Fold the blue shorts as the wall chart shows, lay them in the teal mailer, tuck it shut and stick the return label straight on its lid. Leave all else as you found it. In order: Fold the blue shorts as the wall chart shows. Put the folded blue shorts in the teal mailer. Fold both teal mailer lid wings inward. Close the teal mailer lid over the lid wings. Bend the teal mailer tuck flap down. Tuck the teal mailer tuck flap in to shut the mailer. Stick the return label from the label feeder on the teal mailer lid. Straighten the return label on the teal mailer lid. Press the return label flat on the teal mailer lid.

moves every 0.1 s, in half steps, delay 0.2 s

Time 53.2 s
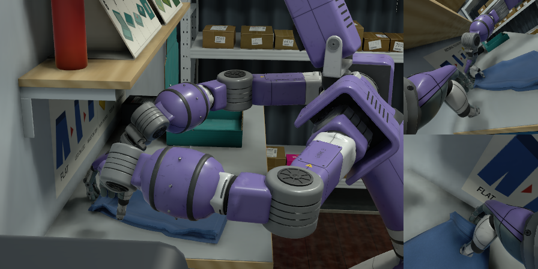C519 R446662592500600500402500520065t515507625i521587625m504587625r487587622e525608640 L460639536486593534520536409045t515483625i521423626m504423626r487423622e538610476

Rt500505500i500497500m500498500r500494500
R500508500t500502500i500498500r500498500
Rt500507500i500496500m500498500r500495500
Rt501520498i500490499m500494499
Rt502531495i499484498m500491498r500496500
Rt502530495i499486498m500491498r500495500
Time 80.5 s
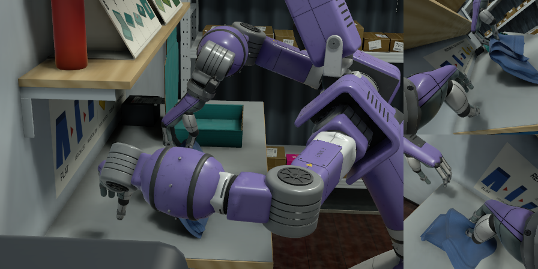C519 R494625575522597497404522517001t518544621i522562626m503559625r487554622e530577645 L460639537486593534520536409045t515483625i521423626m504423626r487423622e538610476

R503474500499500491500e509478496
R502478499500500493500
R502484499498500494500
R503490500
R501496502
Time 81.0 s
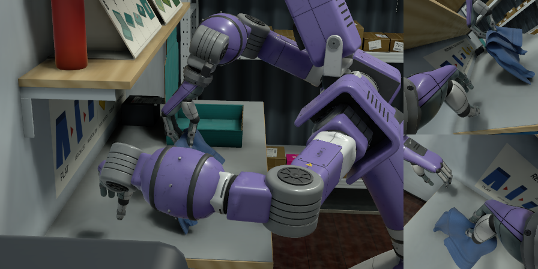C519 R495619575530595495406530517001t518544621i522562626m503559625r487554622e532572644 L460639536486593534520536409045t515483625i521423626m504423626r487423622e538610476

hold
hold
hold
hold
hold
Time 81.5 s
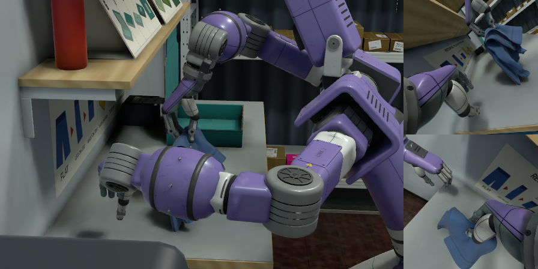C519 R495618575531595494406531517001t518544621i522562626m503559625r487554622e532572644 L460639536486593534520536409045t515483625i521423626m504423626r487423622e538610476

hold
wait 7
R502492499
R504484499501500502500
R507478500
R507474500502500503500
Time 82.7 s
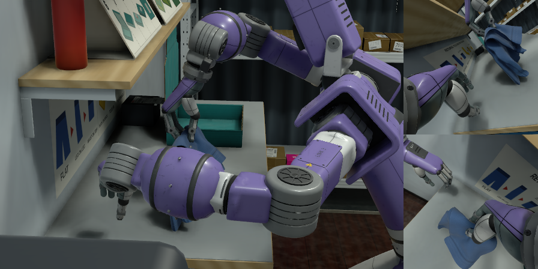C519 R496616575530595495406531517001t518544621i522562626m503559625r487554622e532571644 L460639536486593534520536409045t515483625i521423626m504423626r487423622e538610476

R507470500
R509468499501500504500e516470498
R509470499e522464499
R508470501500500503500e518470497
R507476500501500502500
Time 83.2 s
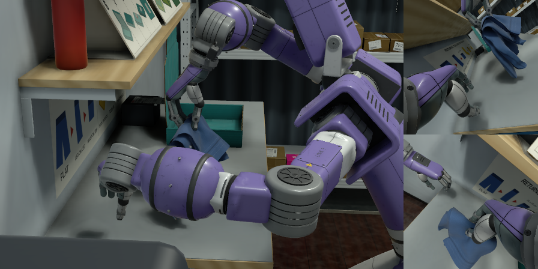C519 R498609575527596495405527517001t518544621i522562626m503559625r487554622e536565643 L460639536486593534520536409045t515483625i521423626m504423626r487423622e538610476

R504482499501500502500
R502490499
hold
hold
hold
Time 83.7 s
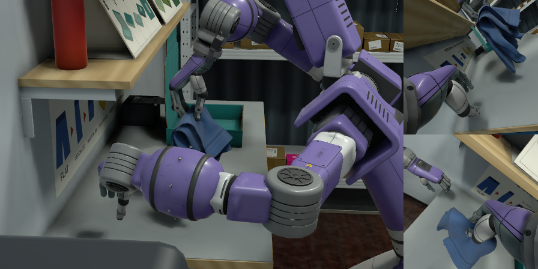C519 R499605575526597496405526517001t518544621i522562626m503559625r487554622e538562642 L460639536486593534520536409045t515483625i521423626m504423626r487423622e538610476

hold
hold
B500499500
B500497501
B499495501
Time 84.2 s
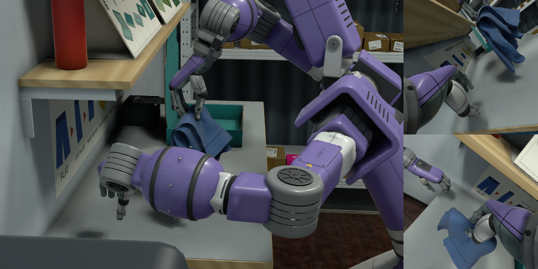C519 R499605575526597496405526517001t518544621i522562626m503559625r487554622e538562643 L460639537486593534520536409045t515483625i521423626m504423626r487423622e538610476

R501500502 B499492502
B499489503
B498487503
B498485503
B498482504
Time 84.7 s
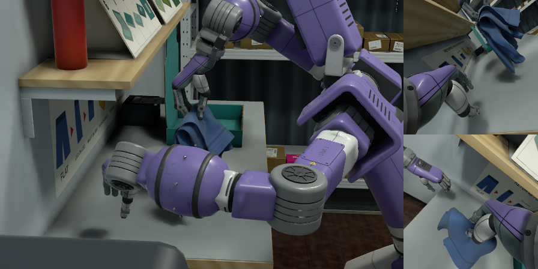C519 R501605578526597496405526517001t518544621i522562626m503559625r487554622e539562646 L462639540486593534521536409045t515483625i521423626m504423626r487423622e541610480

B498480505
B497478506
B497476506
B497474506
B496471507
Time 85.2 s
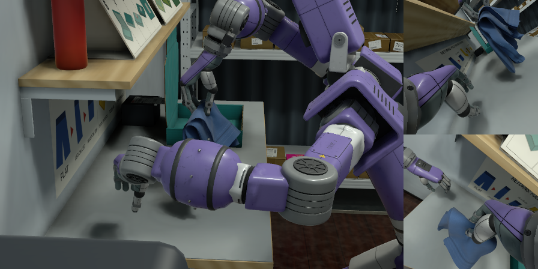C519 R506605586526597497405526515001t518544621i522562626m503559625r487554622e543562655 L468639547485593533523536410045t515483625i521423626m504423626r487423622e547610489

B496469508
B496468508
B496467508
B496466508
B496464509
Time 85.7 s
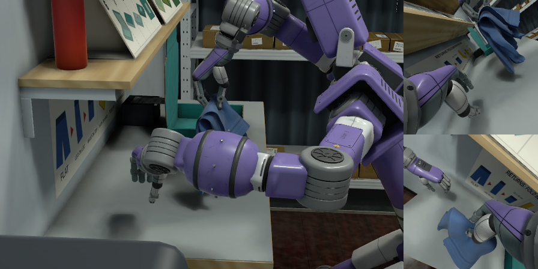C519 R513605599526597497404526512001t518544621i522562626m503559625r487554622e548562669 L476639558484593533525536410045t515483625i521423626m504423626r487423622e557610502

B496463509
B496462509
B495461509
B495461510
B495460510
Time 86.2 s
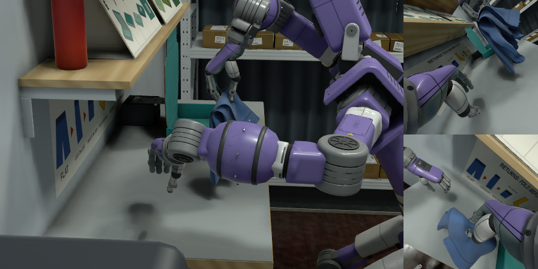C519 R520605614526597498404526509001t518544621i522562626m503559625r487554622e553562685 L485639573483593532528536411045t515483625i521423626m504423626r487423622e568610519

B495460510
B495460510
B495459510
R501498502 B496460509
B496460510
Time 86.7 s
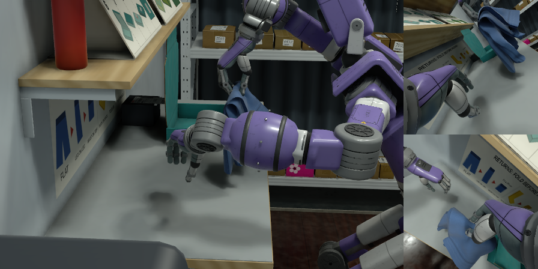C519 R529605631526597499404526505001t518544621i522562626m503559625r487554622e559562703 L495639588482593532532536412045t515483625i521423626m504423626r487423622e580610538

B495460510
B495461509
B496463509
B496464509
B496465509
